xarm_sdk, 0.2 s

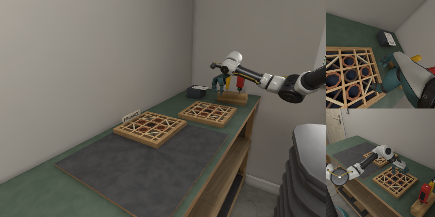R 486 -621 137, 0 0 -100, 65 -76 0, 61, tips 15 9 125, 24 84 125, 7 85 126, -10 40 66, -21 39 59. Base. Camera 251 515 469, 44 -82 -36, -88 -47 -2
arm.set_servo_cartesian([485.8, -620.8, 137.3, 180.0, -0.1, 40.4])
arm.set_gripper_position(536)
arm.move_thumb(15.1, 8.8, 124.5)
arm.move_index(23.5, 84.0, 125.1)
arm.move_middle(6.6, 84.7, 125.6)
arm.move_ring(-9.9, 40.0, 66.1)
arm.move_little(-21.2, 39.3, 59.2)
base.move(0.0, 0.0, 0.0)

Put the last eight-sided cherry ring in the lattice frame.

finish()
